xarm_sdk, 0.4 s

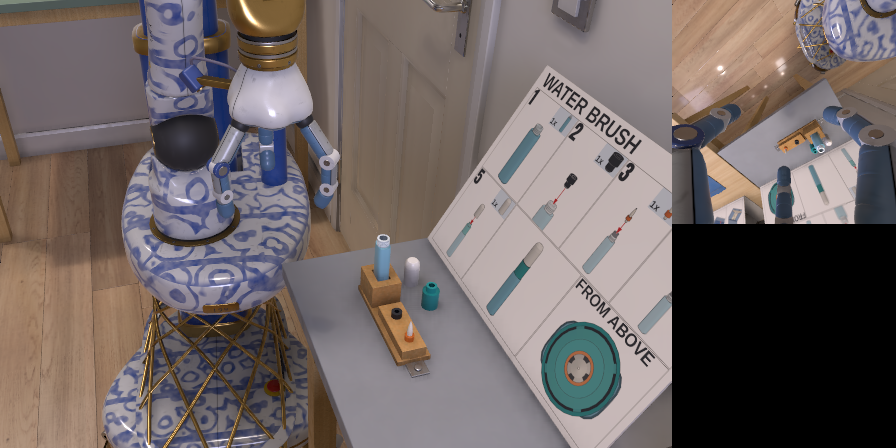R 438 122 211, 0 -1 -100, -54 84 0, 102, tips 0 -62 147, 49 29 147, -49 29 147. Base. Camera 1104 88 633, -80 13 -58, 15 99 1
arm.set_servo_cartesian([437.6, 122.2, 211.4, -179.8, -0.4, -147.6])
arm.set_gripper_position(608)
arm.move_thumb(0.0, -62.1, 147.0)
arm.move_index(49.4, 28.6, 147.0)
arm.move_middle(-49.5, 28.6, 147.0)
base.move(0.0, 0.0, 0.0)

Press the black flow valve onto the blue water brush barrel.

arm.set_servo_cartesian([453.4, 197.7, 143.2, -180.0, -0.2, -117.4])
arm.set_gripper_position(429)
arm.move_thumb(0.0, -49.6, 146.5)
arm.move_index(34.1, 19.6, 141.0)
arm.move_middle(-34.1, 19.6, 141.0)
base.move(0.2, 0.1, 0.0)
